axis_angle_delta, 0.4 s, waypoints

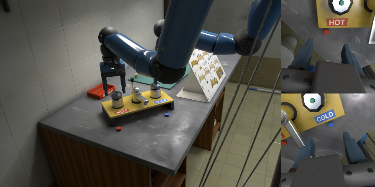R 465 -15 177, 0 0 -100, -45 -89 0, 62. L 524 205 178, 0 0 -100, -45 -89 0, 61. Base. Camera -235 653 601, 71 -54 -45, -63 -78 -5

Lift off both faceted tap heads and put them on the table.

right position: 5.8 -1.4 0.5; rotation: -0.05 -0.03 -1.00 6.5
left position: 5.2 -3.6 0.5; rotation: -0.01 0.06 -1.00 6.9
base: 0.0 0.0 0.0
